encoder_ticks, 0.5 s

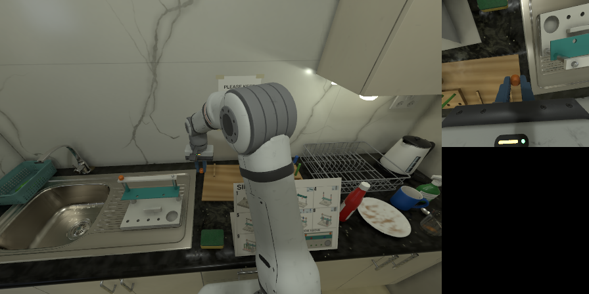R joints -21 24 101 -1 54 28, 550 186 1105, 2 0 -100, 11 99 0, 18. Torso joints 589. Base. Camera 10 143 1634, 79 -6 -61, -8 -100 0
1809,2319,3199,2040,2664,2365,18,589,0,0,2048

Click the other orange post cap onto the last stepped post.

1687,2381,3068,2042,2731,2420,0,589,0,0,2048
